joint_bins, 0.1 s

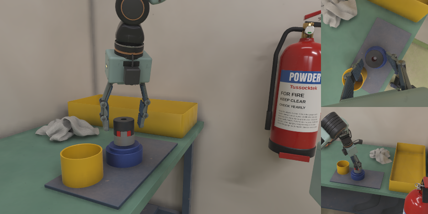R joints -97 -45 -120 111 -72 48 78, 433 -357 119, 16 -28 -95, -88 -47 -1, 79. Torso joints 351. Camera 273 202 284, 11 -97 -21, -99 -12 2

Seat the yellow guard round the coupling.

128 129 131 127 132 131 124 199 128
